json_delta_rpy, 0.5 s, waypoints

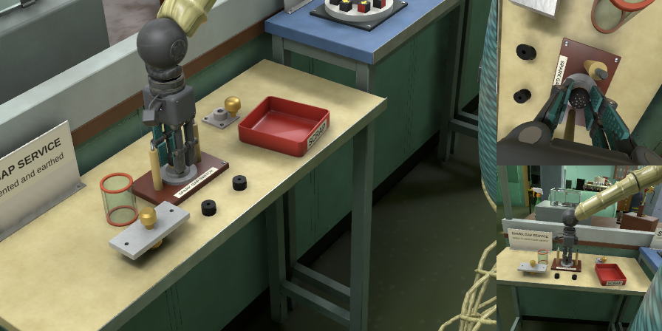R 720 107 55, 0 1 -100, 97 -23 0, 31. Base. Camera 11 1174 918, 38 -72 -58, -90 -43 -6

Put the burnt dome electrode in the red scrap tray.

{"arm": {"position": {"x": -4.4, "y": -5.5, "z": 90.0}, "rotation": {"roll": 0.0, "pitch": -0.2, "yaw": 0.0}, "grip": 0.00}, "base": {"forward": 0.2, "left": 0.0, "turn_left": 0.0}}
